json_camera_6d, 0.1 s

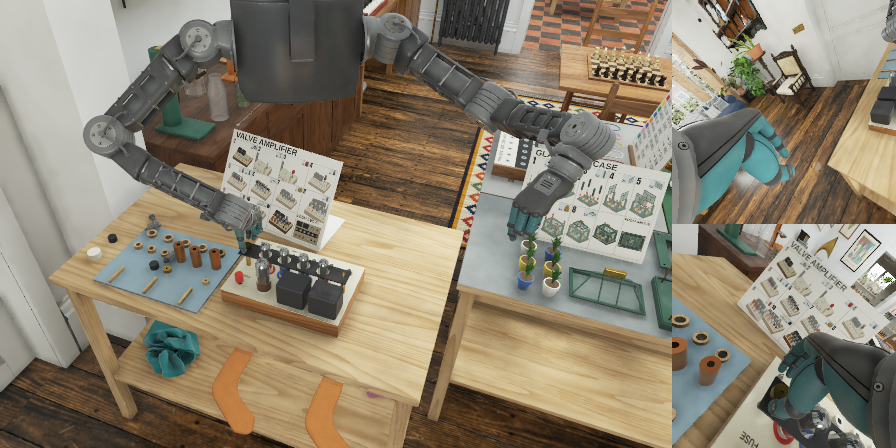R -259 52 1473, -3 77 63, 21 -61 76, 43, tips 16 16 125, 23 75 126, 6 74 126, -10 41 66. L 368 18 1015, -8 79 61, 77 -35 54, 4, tips 15 -33 124, 16 -61 125, 7 -43 74, -10 -40 66. Base. Camera 1936, 3 -77 -63
{"right": {"position": [-0.259, 0.052, 1.473], "rotation": [-0.976, -0.162, 0.146, 0.215, -0.612, 0.761], "gripper": 0.043, "thumb": [0.016, 0.016, 0.125], "index": [0.023, 0.075, 0.126], "middle": [0.006, 0.074, 0.126], "ring": [-0.010, 0.041, 0.066]}, "left": {"position": [0.368, 0.018, 1.015], "rotation": [-0.636, -0.510, 0.578, 0.768, -0.346, 0.540], "gripper": 0.004, "thumb": [0.015, -0.033, 0.124], "index": [0.016, -0.061, 0.125], "middle": [0.007, -0.043, 0.074], "ring": [-0.010, -0.040, 0.066]}, "base": [0.000, 0.000, 0.000]}

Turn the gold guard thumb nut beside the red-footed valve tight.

{"right": {"position": [-0.265, 0.048, 1.478], "rotation": [-0.976, -0.163, 0.144, 0.215, -0.614, 0.759], "gripper": 0.028, "thumb": [0.017, 0.024, 0.124], "index": [0.023, 0.075, 0.126], "middle": [0.006, 0.075, 0.126], "ring": [-0.010, 0.041, 0.066]}, "left": {"position": [0.368, 0.017, 1.015], "rotation": [-0.636, -0.511, 0.578, 0.768, -0.346, 0.539], "gripper": 0.005, "thumb": [0.015, -0.033, 0.124], "index": [0.015, -0.060, 0.125], "middle": [0.007, -0.043, 0.074], "ring": [-0.010, -0.040, 0.066]}, "base": [0.000, 0.000, 0.000]}
